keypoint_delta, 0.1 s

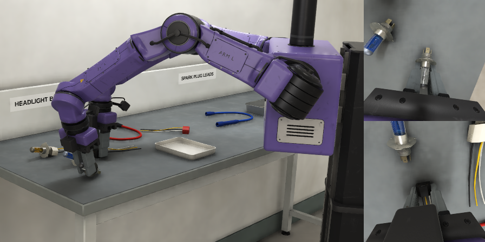R -225 541 1719, -3 100 -3, -78 0 62, 29. L -231 531 1529, 17 96 25, 82 0 -57, 19. Base. Camera 557, 1 25 97, 100 -4 0

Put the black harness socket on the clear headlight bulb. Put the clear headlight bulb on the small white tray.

R500464500477500518522500482 L506467503485498515516499493 B500500500
